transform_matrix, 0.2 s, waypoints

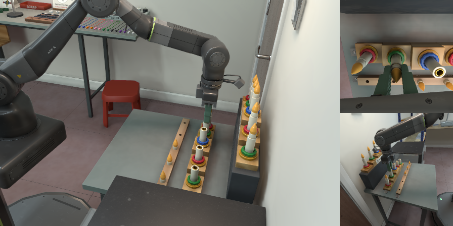R 295 -633 119, 0 0 -100, -97 -22 0, 17. Base. Camera -545 -816 680, 78 30 -54, 38 -93 4
matrix: 0.223 -0.975 -0.003 0.295 -0.975 -0.223 0.002 -0.633 -0.002 0.002 -1.000 0.119; gripper: 0.017
base: 0.000 0.000 0.000

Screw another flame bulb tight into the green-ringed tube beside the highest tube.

matrix: 0.206 -0.978 0.006 0.295 -0.978 -0.206 0.002 -0.633 -0.001 -0.006 -1.000 0.119; gripper: 0.013
